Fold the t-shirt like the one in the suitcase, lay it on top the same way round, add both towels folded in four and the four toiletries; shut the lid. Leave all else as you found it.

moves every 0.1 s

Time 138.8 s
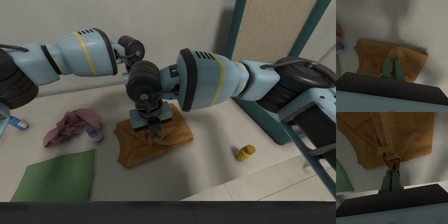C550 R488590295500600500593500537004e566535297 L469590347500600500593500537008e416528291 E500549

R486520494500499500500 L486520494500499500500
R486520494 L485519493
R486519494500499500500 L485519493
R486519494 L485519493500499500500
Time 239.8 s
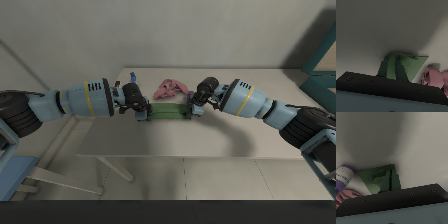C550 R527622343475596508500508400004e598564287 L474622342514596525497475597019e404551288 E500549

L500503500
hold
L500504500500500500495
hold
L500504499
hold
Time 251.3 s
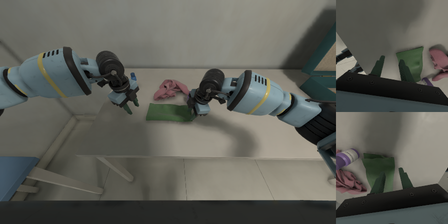C550 R527607334482597516523520405038e603557286 L460594333509599508550489586040e394537283 E500549

R500488498499481495503 L485487491499513502500
R500489498499482496500 L485487491499513502500
R500489498500482496500 L484487491499513503500
R500488498500482495500 L484487490499513503500
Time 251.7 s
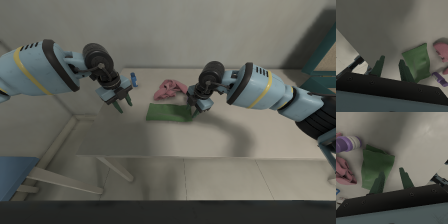C550 R527602334485598511549517415041e602553287 L453588329507600505566492574040e389535279 E500549

R501489498500482495505 L484487490499513502500
R501489498500482495500 L484487490499513502500
R501490498499482495500 L484488490499512502500
R500490499499482495500 L484488490499512502500
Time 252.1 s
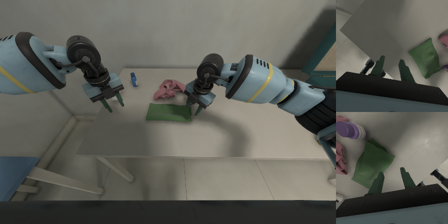C550 R528597333490599507572512431046e599549289 L447583325505600503579494560040e385533275 E500549

R500491499500482496505 L483488490499513502500e490492490
R501491499500482496500 L482488489499513502500
R501492499500482495503 L482488489499513502500
R501493499500482495500 L482488489499513502500
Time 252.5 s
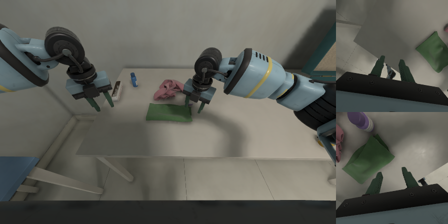C550 R528594333495600506588507453054e597546290 L439577320503600501590497544040e380530270 E500549

R500492499500482495500 L483489489499512502500
R501494499499485496500 L486491490499510502500
R501496500499490497500 L490494493499507502500
R501498500500495499500 L495497497499504501500
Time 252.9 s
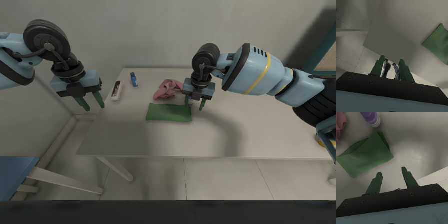C550 R528591332500600505596502471054e595544291 L434574316500600500595500531040e376529266 E500549

hold
hold
hold
R493501504500498500500
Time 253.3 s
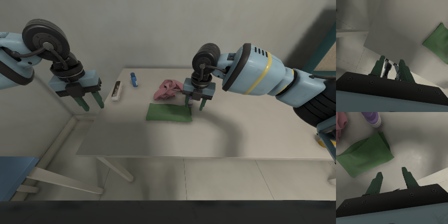C550 R528591332499600505596502472054e595544291 L434574316500600499595500531040e376529266 E500549

R485503509499496500503
R477506514499494499500 L499500500
R473509517499493499503
R472512518499492500500
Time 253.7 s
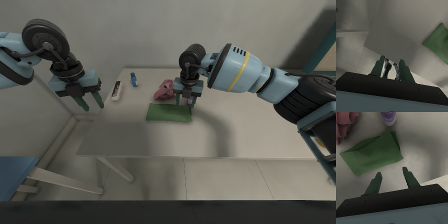C550 R518594339500600503598501481057e585545294 L433574316500600499595500531040e376529266 E500549

R474514517499492500500
R477516516499491500500
R479518515499491500503
R481519514499492500500
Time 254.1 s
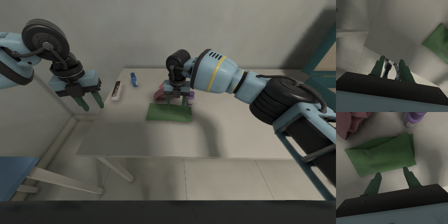C550 R508602345500600501600500494060e570547297 L433574316500600499595500531040e376529266 E500549

R483520513499492500500
R486523513499494500500
R487526513
R491528510
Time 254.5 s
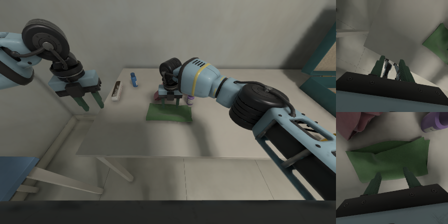C550 R502612351500600499600500501060e557551296 L433574316500600499595500531040e376529266 E500549

R495529505
R499525502
R499518501
R500510501
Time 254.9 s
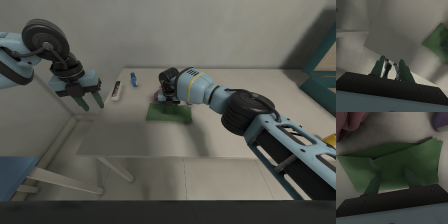C550 R501621352500600500600500501060e552556295 L433574316500600499595500531040e376529266 E500549

hold
R500500500
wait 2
R500502500
R500504500
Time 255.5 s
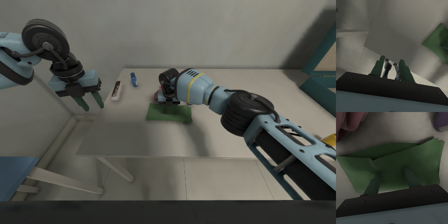C550 R501622352500600500600500501060e552557295 L433574316500600499595500531040e376529266 E500549

R500505499
R500505500
R500505500
R500504500500500500494
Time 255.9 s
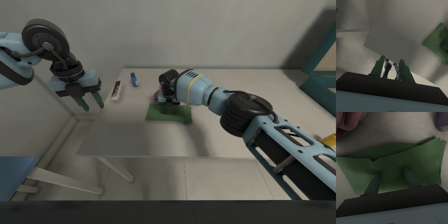C550 R501623352500600500600500501060e552557295 L433574316500600499595500531040e376529266 E500549

hold
hold
R501504499
R501505500500500499495
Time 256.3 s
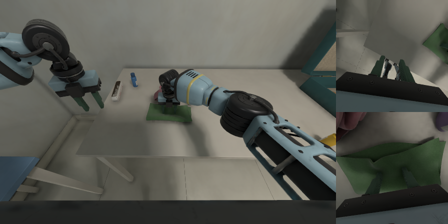C550 R501623352500600500600500501055e552557295 L433574316500600499595500531040e376529266 E500549

hold
R501504500500500500494
hold
R501504500499500500497
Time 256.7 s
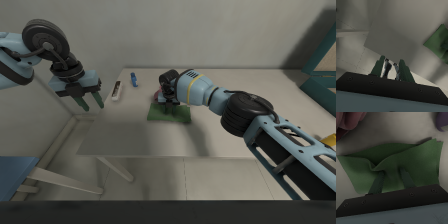C550 R501623352500600501600500501044e552557295 L433574316500600499595500531040e376529266 E500549

hold
R500505500500500499497
hold
R501504500500500500497
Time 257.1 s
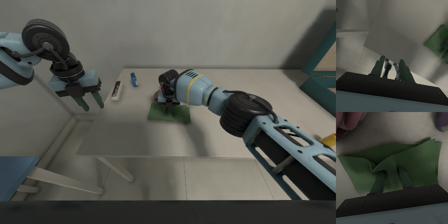C550 R501623352500600500600500501039e552557295 L433574316500600499595500531040e376529266 E500549

hold
R501505499500500500497
hold
R501504500499500499497
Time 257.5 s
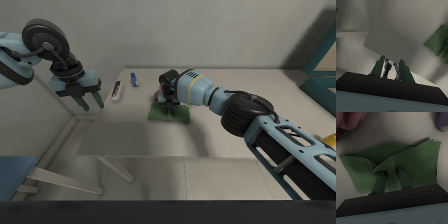C550 R501623352500600501600500501034e553557295 L433574316500600499595500531040e376529266 E500549

hold
R500505500500500500496
hold
R501505499500500500495
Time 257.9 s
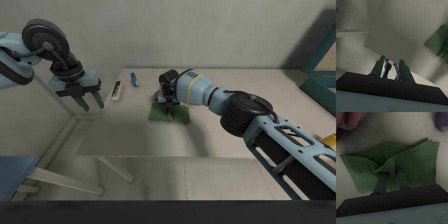C550 R501623352500600501600500501028e552557295 L433574316500600499595500531040e376529266 E500549

hold
R501505500499500499493
hold
R500504500500500500493
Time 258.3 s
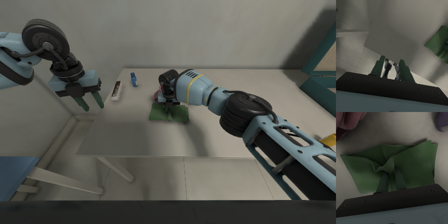C550 R501623352500600500600500501018e551557295 L433574316500600499595500531040e376529266 E500549

hold
R500505500500501500494
hold
R500505499500500500494
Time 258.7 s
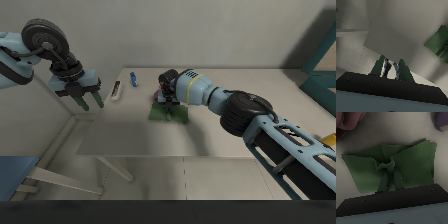C550 R501623352500600501600500501013e552557295 L433574316500600499595500531040e376529266 E500549

R500504500500500500494
R500505500499500500495
R500505500499500500495
R500505500500500500495
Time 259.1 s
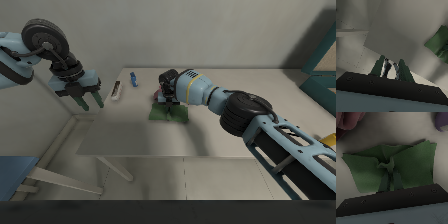C550 R501623352500600500600500501010e552557295 L433574316500600499595500531040e376529266 E500549

hold
R500504500
hold
hold
R500495500
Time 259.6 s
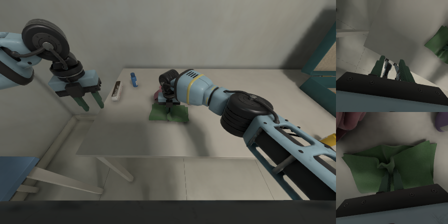C550 R501623352500600501600500501010e552557295 L433574316500600499595500531040e376529266 E500549

R499487499
R500477499
R500469498
R500463498499499500500
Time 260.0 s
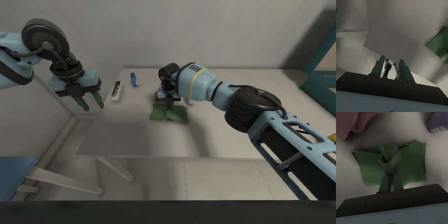C550 R501614351500600501600500501009e555552296 L433574316500600499595500531040e376529266 E500549

R501464498
R502464498
R503464498
R504463498
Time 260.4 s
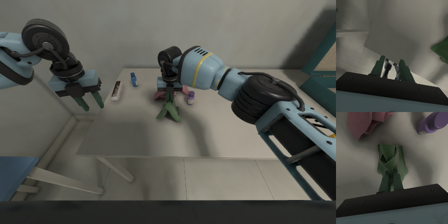C550 R502598350500600500600500502009e557544296 L433574316500600499595500531040e376529266 E500549

R506463497
R509463496
R511464495
R513467494
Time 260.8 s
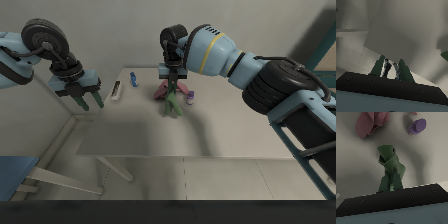C550 R505584349500600500600500502009e562536297 L433574316500600499595500531040e376529266 E500549

R514469494
R516473494500500501500
R517476493501500500500
R520479491502500500500
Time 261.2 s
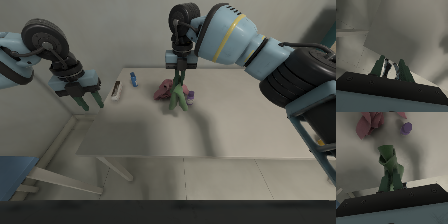C550 R512570346500600501600500501009e570531296 L433574316500600499595500531040e376529266 E500549

R522479490503500500500e528483495
R525481489e530483493
R527482488502500500500e531487492
R530485486502500500500e534487489 Le499502500
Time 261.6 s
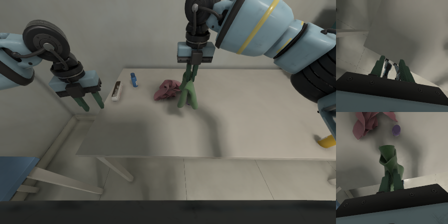C550 R523562342500600504600500502009e583525294 L433574316500600499595500531040e376529266 E500549

R532483485503500500500e536485486
R534486483502500500500e536490485
R534490483502500500500
R529493487
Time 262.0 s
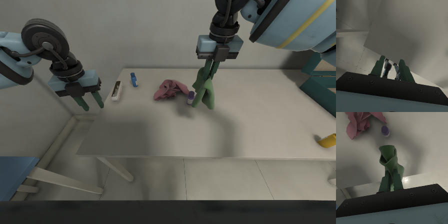C550 R537556335500600509600500502009e599521287 L433574316500600500595500531040e376529266 E500549

R522496490501500500500
R511498495
R503499498
R500500500
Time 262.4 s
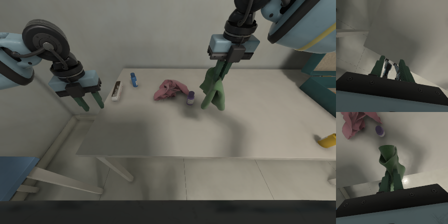C550 R543555332500600510600500502009e604521284 L433574316500600499595500531040e376529266 E500549

hold
hold
R500500500500503500500
R500500500501507501500
